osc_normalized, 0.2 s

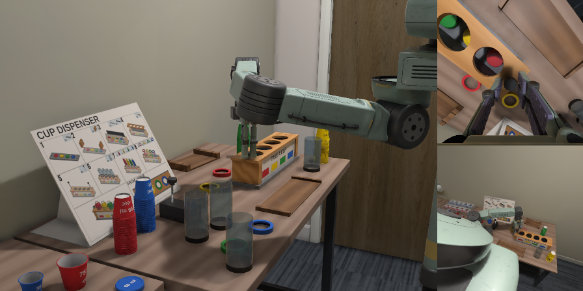R 651 -81 116, -1 0 -100, -64 77 0, 31. Base. Camera 125 1189 507, 42 -87 -26, -90 -44 -1

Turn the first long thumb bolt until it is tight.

[0.007, -0.003, 0.001, 0.001, 0.002, 0.714, 0.49, 0.000, 0.000, 0.000]
